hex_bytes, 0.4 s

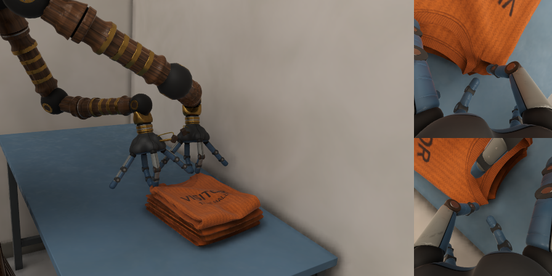R -7 599 1508, 11 93 -34, -45 35 82, 30, tips 0 -25 179, 146 0 157, 0 25 179, -145 0 158. L -151 598 1348, 22 93 -28, 42 -35 -84, 30, tips 0 25 179, 146 0 157, 0 -25 179, -145 0 159. Base. Camera 1489, 2 30 96, 100 -7 0

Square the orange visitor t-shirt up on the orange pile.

8238D97CE6FF80A7ECD8A80080080080080080080080080080080080081071A7CE90A7F6834D8E800800800800800800800800800800800800800800800
